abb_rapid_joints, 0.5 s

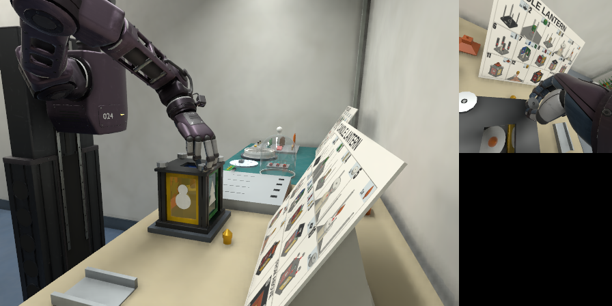R joints 118 40 -127 128 62 -78 125, 461 -151 134, 2 6 -100, 84 -54 -2, 18, tips 13 24 104, 20 55 105, 5 54 104, -8 35 48, -18 34 44. Torso joints 641. Base. Camera 691 -719 287, -28 94 -20, 96 29 2
MoveAbsJ [118.5,40.4,-126.9,128.5,62.0,-78.4,125.1], vmax, fine, tool0;
g_MoveTo 17.7;
Set_thumb [13.0,24.2,103.9];
Set_index [19.8,54.8,104.6];
Set_middle [4.7,54.1,104.2];
Set_ring [-8.2,34.8,47.7];
Set_little [-18.0,33.8,43.8];
Set_torso [641.3];
Set_base [0.0,0.0,0.0];

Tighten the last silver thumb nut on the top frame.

MoveAbsJ [121.1,35.4,-130.0,125.8,68.1,-79.7,134.2], vmax, fine, tool0;
g_MoveTo 3.0;
Set_thumb [14.3,36.4,100.3];
Set_index [19.2,48.4,102.9];
Set_middle [4.7,50.1,102.2];
Set_ring [-8.2,34.9,47.4];
Set_little [-18.0,34.8,42.8];
Set_base [-0.1,0.0,0.0];
